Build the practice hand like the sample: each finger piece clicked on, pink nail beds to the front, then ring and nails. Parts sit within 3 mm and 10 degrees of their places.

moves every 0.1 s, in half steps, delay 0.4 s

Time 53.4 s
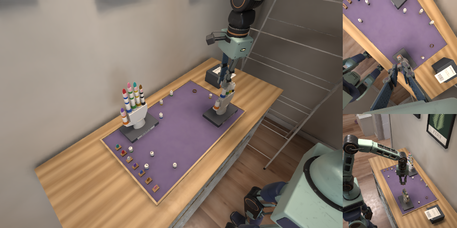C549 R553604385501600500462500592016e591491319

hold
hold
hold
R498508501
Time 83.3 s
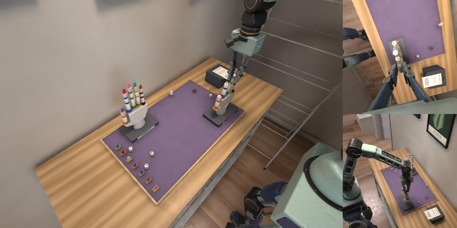C549 R567606397500600500434500575021e595493326

R499464498
R489454490
R474456481
R450474465
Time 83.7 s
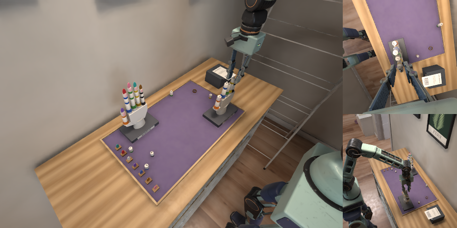C549 R567605397500600500434500575028e595493326

R428494448499498498500
R422516443
R422534443500498500500
R423544444
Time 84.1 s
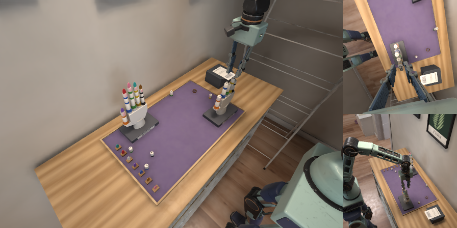C549 R563596394500600500434500575028e596491322

R423546444
R424546446
R426546445498498501500
R427548447
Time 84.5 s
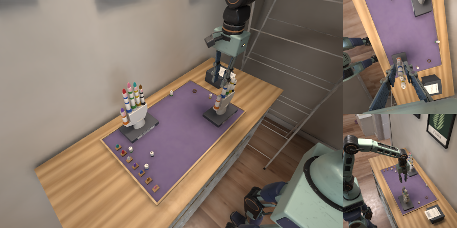C549 R546601382501600500433500574028e592490319

R424548446501498502500
R424548446501498502500
R426548445
R427548447
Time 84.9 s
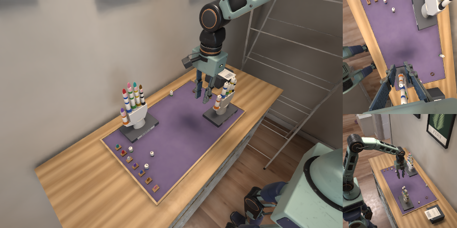C549 R530611370501600500432501573028e585493320

R424548446501498502500e441530497
R424548446e437532494
R427550447e440536495
R429552450499498503500e440540495
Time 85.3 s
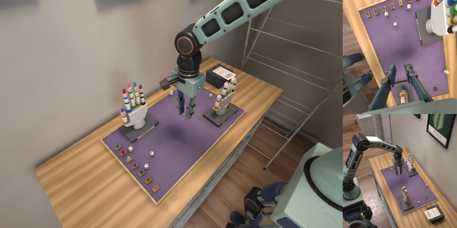C549 R513622359501600500431500573028e574498322

R429554447
R433554452
R441558459
R463550474
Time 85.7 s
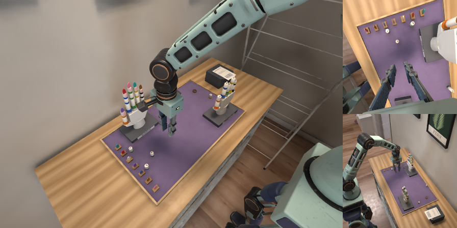C549 R496633347501600501430500572028e560505322

R486536490500498500500
R499518498
hold
hold
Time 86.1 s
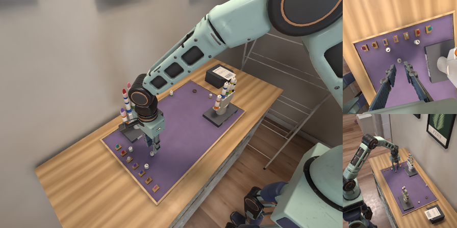C549 R483645337501600501430500571028e547515320

hold
hold
R498520501
R500538500
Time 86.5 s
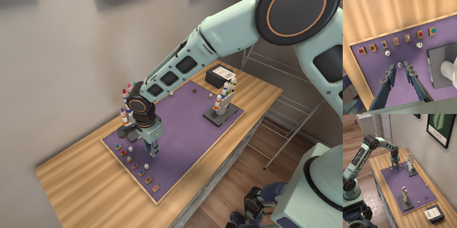C549 R482649337501600501429500571028e544519320

R500534500
R500514500501502502472
R500502500
R502500499500500500500
hold
